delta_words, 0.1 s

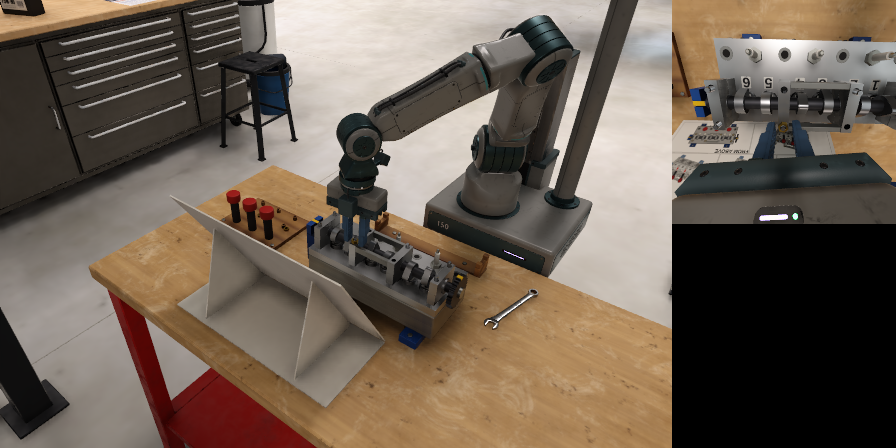R 41 613 814, 0 100 0, 85 0 -52, 23. Base. Camera 783, 0 58 81, 100 0 0

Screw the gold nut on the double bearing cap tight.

R left 1 away 1 ccw 29 B500500500
